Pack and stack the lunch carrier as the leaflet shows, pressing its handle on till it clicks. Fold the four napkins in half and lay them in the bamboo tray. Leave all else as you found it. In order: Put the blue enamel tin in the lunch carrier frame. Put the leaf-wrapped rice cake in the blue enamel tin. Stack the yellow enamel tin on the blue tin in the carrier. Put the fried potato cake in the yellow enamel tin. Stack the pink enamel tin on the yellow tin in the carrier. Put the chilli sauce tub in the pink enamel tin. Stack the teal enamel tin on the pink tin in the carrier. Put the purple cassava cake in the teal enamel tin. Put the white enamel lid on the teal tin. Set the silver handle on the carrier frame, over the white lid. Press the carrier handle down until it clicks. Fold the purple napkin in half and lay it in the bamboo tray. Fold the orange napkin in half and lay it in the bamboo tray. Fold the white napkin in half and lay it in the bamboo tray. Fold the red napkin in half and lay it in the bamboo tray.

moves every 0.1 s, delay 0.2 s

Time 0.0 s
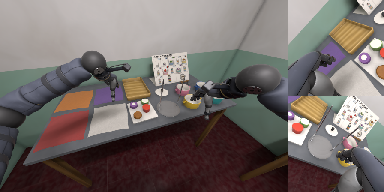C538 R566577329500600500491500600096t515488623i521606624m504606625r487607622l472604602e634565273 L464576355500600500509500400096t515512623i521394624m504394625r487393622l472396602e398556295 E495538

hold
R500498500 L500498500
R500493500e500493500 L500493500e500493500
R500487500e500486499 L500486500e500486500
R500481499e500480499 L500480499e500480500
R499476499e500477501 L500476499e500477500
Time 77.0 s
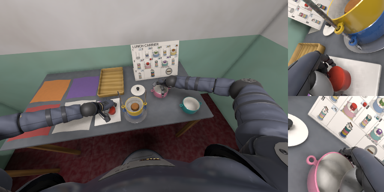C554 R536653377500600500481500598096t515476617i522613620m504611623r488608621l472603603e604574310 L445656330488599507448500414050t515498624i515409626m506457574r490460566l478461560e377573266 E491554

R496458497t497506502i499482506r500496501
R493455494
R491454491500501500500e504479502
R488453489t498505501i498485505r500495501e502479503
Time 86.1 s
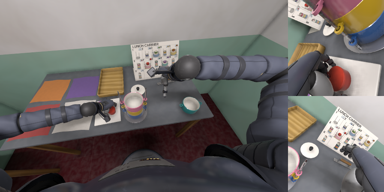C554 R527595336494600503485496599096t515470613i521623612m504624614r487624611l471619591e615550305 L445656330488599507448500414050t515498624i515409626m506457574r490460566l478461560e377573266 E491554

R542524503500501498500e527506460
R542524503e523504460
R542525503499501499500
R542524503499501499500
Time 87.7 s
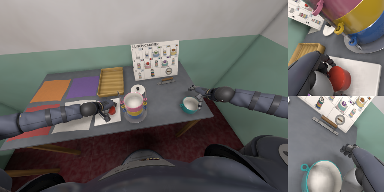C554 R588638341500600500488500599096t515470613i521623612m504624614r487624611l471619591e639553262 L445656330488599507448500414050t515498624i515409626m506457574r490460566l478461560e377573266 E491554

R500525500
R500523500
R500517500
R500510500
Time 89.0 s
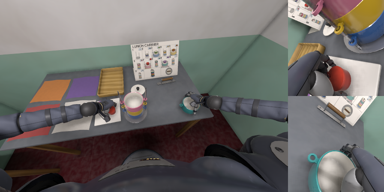C554 R588655341500600500488500599096t515469612i521623612m504624614r487624611l471619591e637559270 L445656330488599508448500414041t515491625i515415626m506457574r490460566l478461560e377573266 E491554

Lt501495499i501505499m500500498r500500498l500500498
Rt500504502 Li501505499m500500497r500500497l501500497
Lt500492499i501507499m500500497r500500497
Li501508500m500500497r500500497l501499498
Lm500500497r500500497l500500498
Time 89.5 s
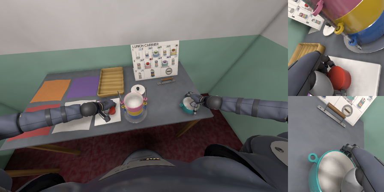C554 R588654341500600500488500599096t515468610i521623612m504624614r487624611l471619591e637558270 L445656330488599508448500414033t515486624i515420625m506456572r490460564l478460558e377573266 E491554

Lm500500497l500500498
Rt500503502 L500498501i500507499m500500497r500500497l500500498
L500494501
L500487500m500500497r500499498l500499498
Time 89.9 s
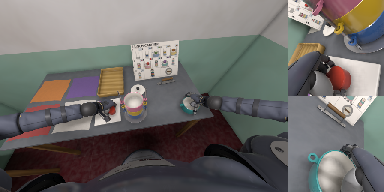C554 R588654341500600500488500599096t515468611i521623612m504624614r487624611l471619591e637558270 L445656330488599508448500414033t515486624i515420626m506456568r490460561l479460555e377573266 E491554

L500479500
Rt500502501 L501470500
L501461501t501492500m500499499r500499499e494478498
L501455500e494474498
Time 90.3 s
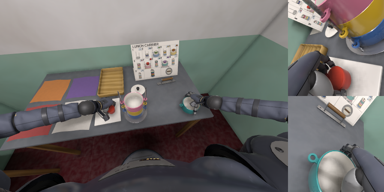C554 R588654341500600500488500599096t515468611i521623612m504624614r487624611l471619591e637558270 L445649330488599508448500414033t515486624i515420625m506456565r490459558l478459553e375568265 E491554

Rt500501501 L502451499
Rt500501501 L503450499
L503449499
L504449498
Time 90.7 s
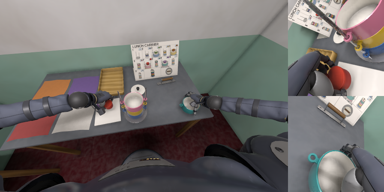C554 R588654341500600500488500599096t515468610i521623612m504624614r487624611l471619591e637558270 L445631330488599508448501414033t515486625i515420625m506455564r490458558l478459552e373560264 E491554

Re500500500 L505449498499499500500e499476500
L507454499499495500500e503477506
L509463500500488500500
L511473500500484500500
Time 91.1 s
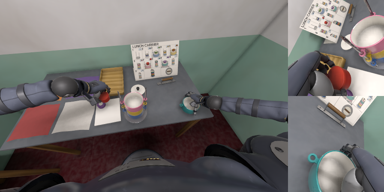C554 R588655341500600500488500599096t515468611i521623612m504624614r487624611l471619591e637559270 L447609329488599507449500414033t516486625i515420625m506455564r490458558l478459552e372551262 E491554

L511480500500482500500
L511484500500481500500
L511486500500481500500
L511486501500482501500
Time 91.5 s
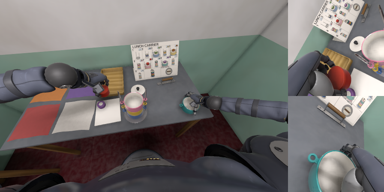C554 R588655341500600500488500599096t515468611i521623612m504624614r487624611l471619591e637559270 L451596329487599505469501405033t516486625i515420625m506455564r490458558l478459552e375545269 E491554

L511486501499482501500e521485525
L515485501499482500500e524483526
L522486501500483500500
L533490503500487500500
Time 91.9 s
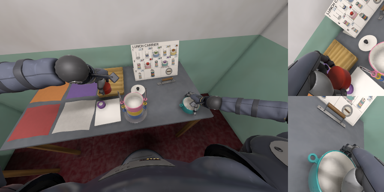C554 R588655341500600500488500599096t515468611i521623612m504624614r487624611l471619591e637559270 L455590328486599501496500400033t516486625i515420625m506455564r490458558l478459552e383540280 E491554

L544495505500493500500t499493499r500499500
L550500506e549492533
L551503506
L542514504
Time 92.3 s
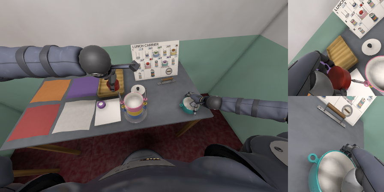C554 R588655341500600500488500599096t515468611i521623612m504624614r487624611l471619591e637559270 L469586329487599498515500401033t515486625i515420625m506455564r490458558l478459552e399535294 E491554

L528532503500500500500
L513545502
L504550501
L500549500e505525504
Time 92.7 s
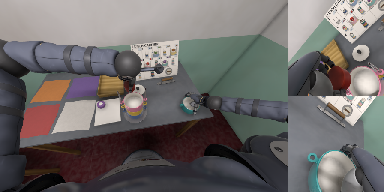C554 R588655341500600500488500599096t515468611i521623612m504624614r487624611l471619591e636559270 L487595332486599498516500401033t515486624i515420625m506455564r490458558l478459552e417541305 E491554

Rt500502501 L500545500e502523502
Re500500501 L500538500e503522502
L500530499e504517501
Rt500502501 L500521500
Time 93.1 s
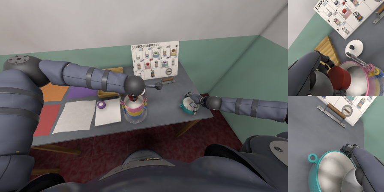C554 R588655341500600500488500599096t515468611i521623612m504624614r487624611l471619591e637559271 L488614332486599498516500401033t515486624i515420625m506455564r490457558l478459552e419549306 E491554

L500516500
L500511501
Rt500501501 L500510500
L500509500
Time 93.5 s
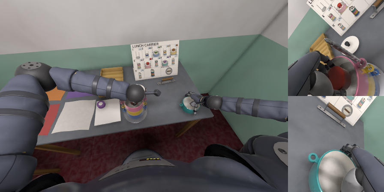C554 R588654341500600500488500599096t515467610i521623612m504624614r487624611l471619591e637558270 L488623332486599498516500401033t515486624i515420625m506455564r490457558l478459552e420554307 E491554

L500508500
L500506500
Rt499501500
Lt501492499
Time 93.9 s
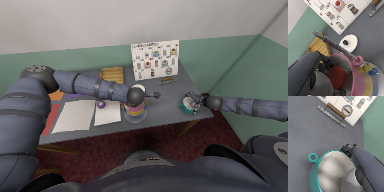C554 R588654341500600500488500599096t515468611i521623612m504624614r487624611l471619591e637558270 L488628331487599498516500401033t515486624i515420625m506455564r490457558l478459552e420557307 E491554

hold
hold
Rt500501501 Lt500496500i500504500
Lt499500500i500501500
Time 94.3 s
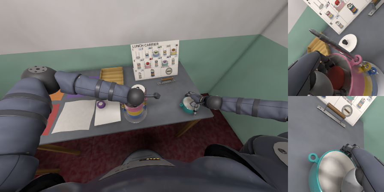C554 R588654341500600500488500599096t514467610i521623612m504624614r487624611l471619591e637558270 L488628332487599498516500401033t515486624i515420625m506455564r490457558l478459552e421558307 E491554

Lt500502500i500499500
Rt500502501 Lt500503500i500497500
Lt500504500i500496500
Lt500506500i500494500m500501503r500500502l500500502
Rt499501501 Lm500501506l500500503
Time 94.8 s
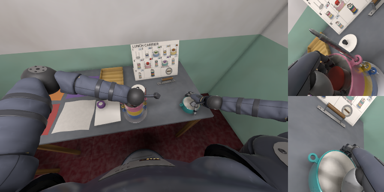C554 R588654341500600500488500599096t515467610i521623612m504624614r487624611l471619591e637558270 L488628332487599498516500401037t515489624i515418625m506455564r490457558l478459552e421557307 E491554

Lm500501507r500503504l500501503
Lm500500506r500502504l500500503
Lm500500504r500500503l500500502
Lr500499503
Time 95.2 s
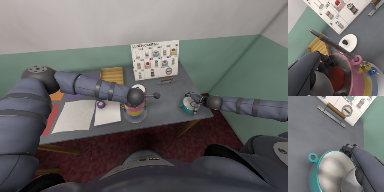C554 R588654341500600500488500599096t515468611i521623612m504624614r487624611l471619591e637558270 L488628332487599498516500401044t515494624i515413625m506457571r490460562l478460556e421557307 E491554

Lm500500502r500500502l500500501
hold
Lr500501502l501501502
hold
L500499500
L500495500
L500488500
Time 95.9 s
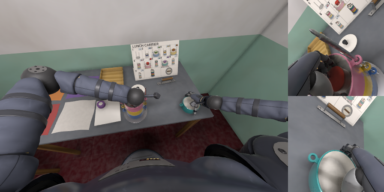C554 R588654341500600500488500599096t514468611i521623612m504624614r487624611l471619591e637558270 L488628332487599498516500401044t515494624i515413625m506457574r490460566l479460559e421557307 E491554

L500481500
L500476500e498484500
L499473501e498481500
L500469500e497481499
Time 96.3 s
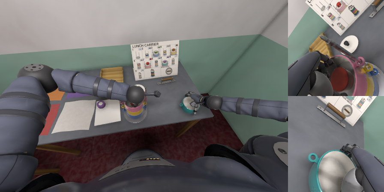C554 R588654341500600500488500599096t514468611i521623612m504624614r487624611l471619591e637558270 L488623331487599498516500401044t515494624i515413625m506457574r490460566l479460559e420555306 E491554

Rt500501500 L500464500e496480498
L500458500e497475497
L499454500
Rt500501501 L490457502499502500500i500499500
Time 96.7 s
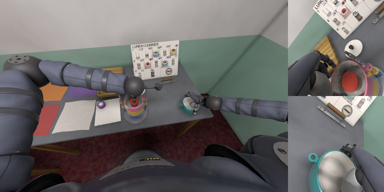C554 R588654341500600500488500599096t514467610i521623612m504624614r487624611l471619591e637558271 L488610332487599498516500401044t515494624i515413625m506457574r490460566l479460559e419547306 E491554

L475467503499506500500
L461480504500509500500t500502500i500498500
L453492505500511500500e448498469
L450499505500512500500t500503500i500498500e448502463
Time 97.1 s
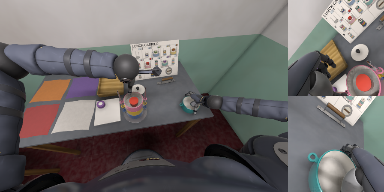C554 R588654341500600500488500599096t515467610i521623612m504624614r487624611l471619591e636558270 L483592332486599498512500401045t515494624i515412625m506457574r490460566l479460559e411537302 E491554

L450501505500512500500
L452505505500510500500i500498500
L455513506500508500500
L459523507500506500500
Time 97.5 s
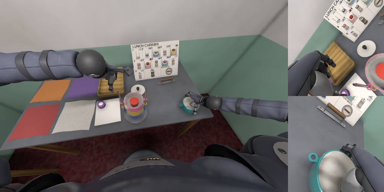C554 R588655341500600500488500599096t514467610i521623612m504624614r487624611l471619591e637558271 L462591334486599501494500400048t515497624i515410625m506457574r490460566l479460559e389538286 E491554

L464532508
L468537509e488515481
L470538509
L470538509
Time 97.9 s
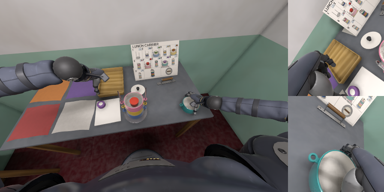C554 R588655341500600500488500599096t514467610i521623612m504624614r487624611l471619591e637558271 L444600337487599502485500401049t515497624i515409625m506457574r490460566l479460559e377546271 E491554

L470539508
L471540507
L475542507
Rt500501500 L482544505e500514498
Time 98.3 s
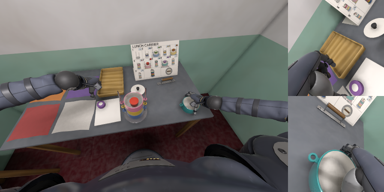C554 R588654341500600500488500599096t514467610i521623612m504624614r487624611l471619591e637558271 L429619341487599502486500401049t515497624i515409625m506457574r490460566l479460559e372554263 E491554

L490545503e503515503
L497542501e505516506
Rt500501501 L500536500
L500529500
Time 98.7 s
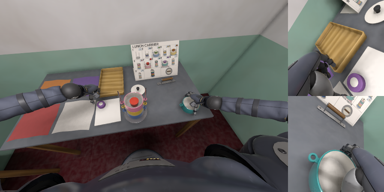C554 R588655341500600500488500599096t514467610i521623612m504624614r487624611l471619591e637558271 L422636343487599502486500401049t515497624i515409625m506457574r490460566l479460559e373559264 E491554

L500523500
L500520500
L500519500
L500517500
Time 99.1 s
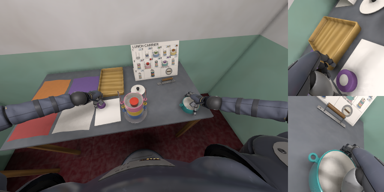C554 R588655341500600500488500599096t515467610i521623612m504624614r487624611l471619591e637558271 L422650343486599502486500401049t515497624i515409625m506457574r490460566l479460559e375566266 E491554

L500513500
L501507500
L500502500
L500500500
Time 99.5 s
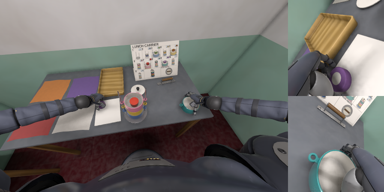C554 R588655341500600500488500599096t515467610i521623612m504624614r487624611l471619591e637558271 L422657343487599502486500401049t515497624i515409625m506457574r490460566l479460559e376570267 E491554

hold
hold
Rt501500500i500492506m500491506r500491506l501492507
Ri500488508m500488508r500487509l501488510
Ri500487508m500488508r500487508l500488509
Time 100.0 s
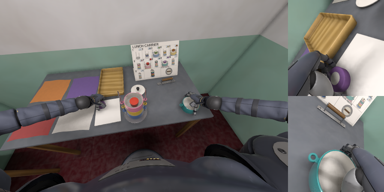C554 R588655341500600500488500599096t515467610i521623613m504623614r487624611l471619591e637558271 L422657343487599502486500401049t515497624i515409625m506457574r490460566l479460559e376570267 E491554

Rt500501501i500498501m500492505l500497502
Rt500507505i500498501m500502498r500499500l499502498
Ri500497501m500502497
Rt500509506i500494503m500499499r500499500l499502498
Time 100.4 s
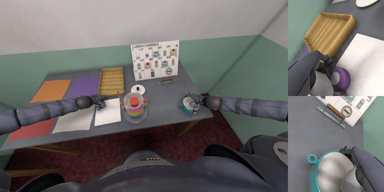C554 R588655341500600501488499599096t515467610i521616618m504612623r487610620l473604602e637558271 L422658343487599502486500401049t515497624i515409625m506457574r490460566l479460559e376570267 E491554

Rt500505503m500498501r501500500
Rt499502500i500493503r500501500
Ri500493503r500501500
hold
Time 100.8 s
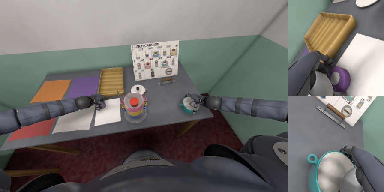C554 R588655341500600500488500599096t516475616i521616618m504614621r488611619l472604602e637558271 L422657343487599502486500401049t515497624i515409625m506457574r490460566l479460559e376570267 E491554

R501500499t499500500r500499500
R501496499
R500489499
R500479499t500503501i499493503m500497501l499501499
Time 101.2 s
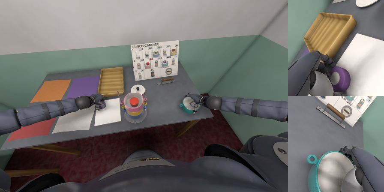C554 R588654341500600500488500599096t515474615i522614619m504613621r487611619l473604602e637558270 L422657343487599502486500401049t515497624i515409625m506457574r490460566l479460559e376570267 E491554

R499470499t500506503i499496502
R495462499t500507503i500497501m500497501
R487458499t500507503i500497501m500497501l500502499
R477459498500499500500t500507503i500496502m500497502
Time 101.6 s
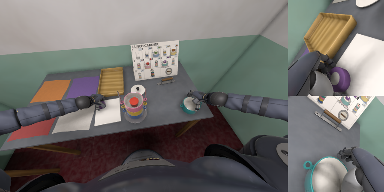C554 R588644341500600500488500599096t515479617i521608622m504610622r487611619l472602603e638555266 L422657343487599502486500401049t515497624i515409625m506457574r490460566l479460559e376570267 E491554

R469461497t500499501i500501501m500498502r500497502
R477474498t500504504i500501501m500498502
R490491499t500502502i500502499m500501500r500496502
Rt500510503i500495502m500497501
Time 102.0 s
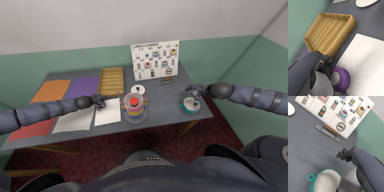C554 R577627340500600501487499599096t515483620i521607624m504608624r488609620l472604602e639553264 L422657343486599502486500401049t515497624i515409625m506457574r490460566l479460559e376570267 E491554

Rt500503501i500498501m500499501
R501500500t500506502i500497501m500498501
Rt500499500i500501499r500499500l500499500
Rt500498500i500502500l499500500
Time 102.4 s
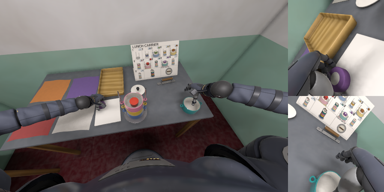C554 R576626340500600500488500599096t515490623i521604625m504606625r488606621l472604602e638553265 L422657343486599502486500401049t515497624i515409625m506457574r490460566l479460559e376570267 E491554

R500501500t500495499i500506498m500502499r500502500l499502499
R502503500t500488494i500513493m500511494r500511495l500510493
R505505500t500484491i500518488m500515490r500515491l500515487
R508508500t504485491
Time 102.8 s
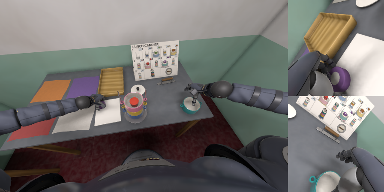C554 R577627340500600500488500599096t515485622i521609623m504609624r488609620l472607600e638553265 L422657343487599502486500401049t515497624i515409625m506457574r490460566l479460559e376570267 E491554

R510511500500499500500t501491494i500509492m500509494r500508494
R511512500t503495496r500505497l499504496
R511512501t498498498r500503498
R510512501t498500499
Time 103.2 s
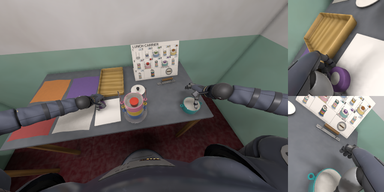C554 R581631340500600500487500599096t517470613i521623613m504623614r487623611l472617592e639553263 L422657343487599502486500401049t515497624i515409625m506457574r490460566l479460559e376570267 E491554

R510512501
R510512500500499500500
R510512500
R509513500
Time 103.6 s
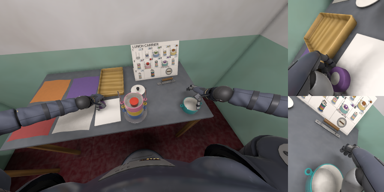C554 R585636340500600500486500599096t515470612i521623613m504624614r487624610l472618592e639553263 L422657343487599502486500401049t515497624i515409625m506457574r490460566l479460559e376570267 E491554

R507514501
R505516501
R503518500
R501519499
